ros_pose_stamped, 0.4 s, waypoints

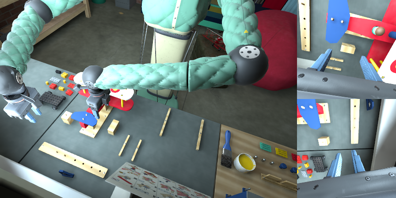R 883 -320 244, 0 0 -100, 98 19 0, 26. L 721 -119 194, 1 0 -100, -100 0 -1, 74. Base. Camera 1080 187 854, -60 -15 -78, -35 93 9
right_pose: {position: {x: 0.8829, y: -0.3202, z: 0.2436}, orientation: {x: -0.637, y: -0.771, z: 0.000, w: 0.002}}
right_gripper: {position: 0.0262}
left_pose: {position: {x: 0.7206, y: -0.1187, z: 0.1944}, orientation: {x: -0.708, y: 0.706, z: -0.003, w: 0.002}}
left_gripper: {position: 0.0743}
base: {forward: 0.0000, left: 0.0000, turn_left: 0.000}

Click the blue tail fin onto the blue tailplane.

right_pose: {position: {x: 0.9323, y: -0.2531, z: 0.1763}, orientation: {x: -0.637, y: -0.771, z: -0.002, w: -0.001}}
left_pose: {position: {x: 0.6705, y: -0.0326, z: 0.2279}, orientation: {x: -0.708, y: 0.706, z: 0.001, w: 0.002}}
